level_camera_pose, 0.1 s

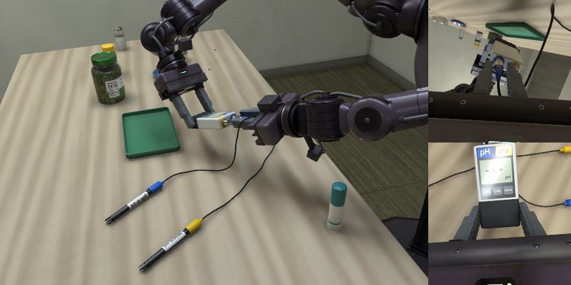R -56 477 847, 44 71 -55, -72 -9 -69, 54. L 34 442 774, -67 34 66, -63 21 -75, 20. Camera 565, -3 54 84, 100 5 0
R486619462544571445428491431054 L508611444433534566437521425020

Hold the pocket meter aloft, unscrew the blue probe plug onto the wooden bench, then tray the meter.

R486619462544571445428491431044 L509611444433534566435517426020
